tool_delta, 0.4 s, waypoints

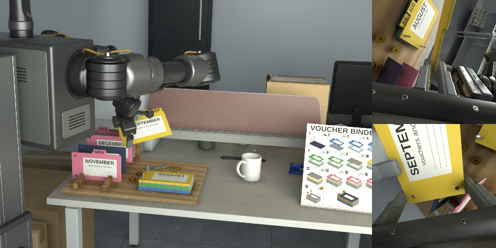R -212 526 1775, -12 70 71, 36 70 -62, 104. L -181 487 1830, 38 69 -61, 12 -69 -71, 14. Base. Camera 1489, 1 27 96, 100 -3 0

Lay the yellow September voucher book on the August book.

R501500500500500500491 L500499486 B500500500
